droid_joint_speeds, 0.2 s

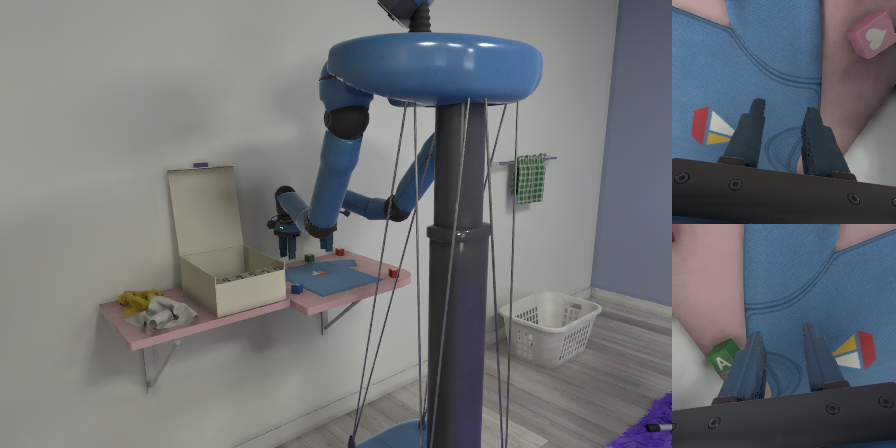R joints -17 28 76 0 -104 -63, 592 -65 76, -1 0 -100, -99 17 1, 36. L joints -12 26 79 0 -105 -69, 594 113 77, -1 0 -100, 99 17 -1, 36. Torso joints 704. Base. Camera -892 1002 556, 78 -59 -21, -60 -80 -1

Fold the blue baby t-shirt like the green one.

[0.03, 0.18, -0.55, 0.00, 0.37, -0.03, 0.62, 0.03, 0.17, -0.54, 0.00, 0.36, -0.03, 0.61, 0.000, 0.000, 0.000, 0.00]
